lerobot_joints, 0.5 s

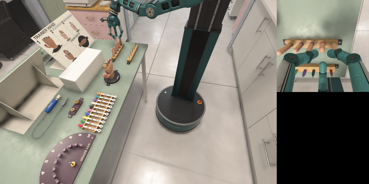R joints 96 59 44 38 -90 111, 85 -598 986, 0 0 -100, -92 38 0, 24, tips 0 -20 153, 18 10 152, -17 10 152. Torso joints 705. Base. Camera 922 9 1556, -54 -30 -79, -41 91 -7
{"j1.pos": 96.1, "j2.pos": 58.9, "j3.pos": 43.9, "j4.pos": 38.2, "j5.pos": -89.5, "j6.pos": 110.6, "grip.pos": 16, "thumb_x.pos": 0.0, "thumb_y.pos": -20.3, "thumb_z.pos": 152.6, "index_x.pos": 17.5, "index_y.pos": 10.1, "index_z.pos": 152.4, "middle_x.pos": -17.5, "middle_y.pos": 10.1, "middle_z.pos": 152.0, "t1.pos": 705.1, "forward.pos": 0.0, "left.pos": 0.0, "turn_left.pos": 0.0}

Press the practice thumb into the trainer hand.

{"j1.pos": 96.0, "j2.pos": 57.7, "j3.pos": 41.6, "j4.pos": 38.2, "j5.pos": -86.8, "j6.pos": 108.7, "grip.pos": 16, "thumb_x.pos": 0.0, "thumb_y.pos": -20.1, "thumb_z.pos": 152.6, "index_x.pos": 17.6, "index_y.pos": 9.9, "index_z.pos": 152.1, "middle_x.pos": -17.9, "middle_y.pos": 10.0, "middle_z.pos": 152.1, "t1.pos": 705.4, "forward.pos": 0.0, "left.pos": 0.0, "turn_left.pos": 0.0}
